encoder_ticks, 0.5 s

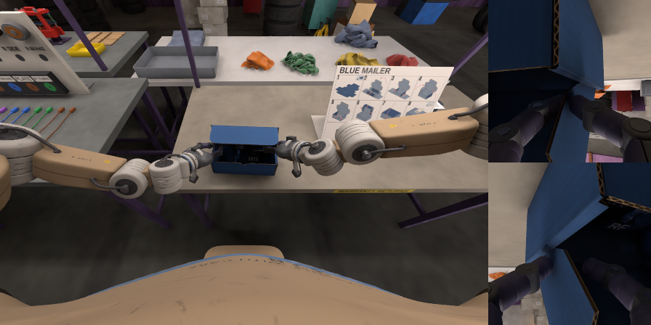R joints 88 33 -114 116 -22 -50 34, 485 -102 102, 70 35 -62, -38 92 9, 24, tips 0 -22 146, 0 19 146. L joints 76 35 -121 117 24 -59 -7, 481 102 102, 81 -35 -47, 38 92 -4, 0, tips 0 7 145, 0 -8 147. Torso joints 493. Base. Head 0 55. Camera 94 0 551, 57 0 -82, 0 -100 0
3045,2421,749,3367,1801,1476,2435,24,0,-22,146,0,19,146,2916,2442,672,3384,2317,1378,1964,0,0,7,145,0,-8,147,493,0,0,2048,2048,2673

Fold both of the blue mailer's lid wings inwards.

3091,2480,759,3521,1686,1422,2510,28,0,-25,146,0,24,146,2916,2441,672,3382,2315,1379,1965,0,0,-3,140,0,7,140,493,0,0,2048,2048,2673
